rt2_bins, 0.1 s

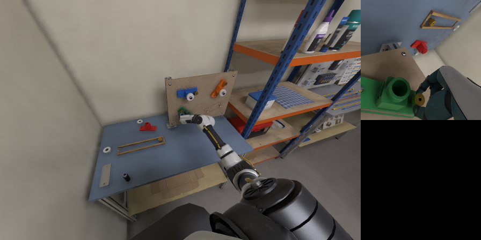R 633 -389 1012, 98 -22 0, 20 87 -46, 9, tips 12 30 124, 18 62 125, 7 45 63, -10 43 56, -22 42 51. Base. Head -30 42. Camera 64 -48 1544, 64 -37 -67, -50 -87 0

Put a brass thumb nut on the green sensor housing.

0 127 128 128 128 128 128 255 128 128 128 128 128 128 128 128 128 128 128 128 128 128 128 128 128 128 128 128
